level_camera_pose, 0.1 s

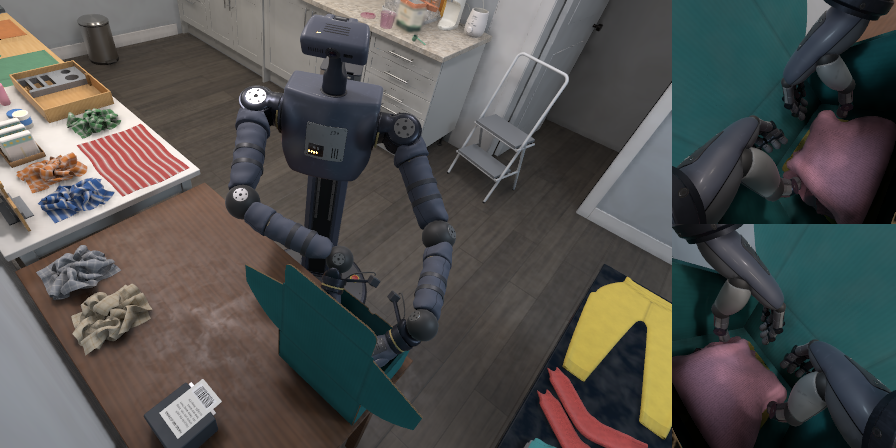R 79 977 528, -3 98 -22, -27 -22 -94, 54, tips 15 12 124, 21 81 125, 4 81 125, -13 82 122, -28 84 109. L 151 977 461, -20 98 -5, 92 21 32, 55, tips 15 -12 124, 21 -82 125, 4 -82 125, -12 -82 121, -27 -84 109. Base. Camera 1057, 8 71 70, 99 -11 0
R520744382497598478473478406054t500500500i500500500m500500500r500500500l500500500 L538744365480598495592521532055t500500500i500500500m500500500r500500500l500500500 B500500500

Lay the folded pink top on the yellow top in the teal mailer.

R520738384499598481474481405054l500500501 L540738366481598498592518533054m500500499r500501500
